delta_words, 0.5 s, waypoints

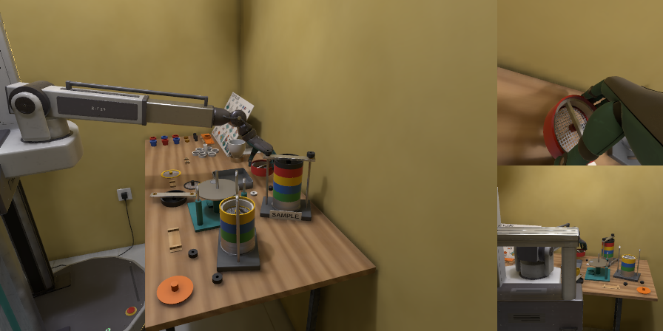R 65 509 1156, 0 100 -1, 98 0 -18, 93, tips 15 -11 122, 20 100 120, 4 98 123, -13 94 119, -28 94 102. Base. Camera 1376, 0 40 91, 100 0 0

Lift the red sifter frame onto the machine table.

R right 30 down 59 away 33 cw 5 close 13t500517503i499493502m500494500r500500500l500500500 B500500500
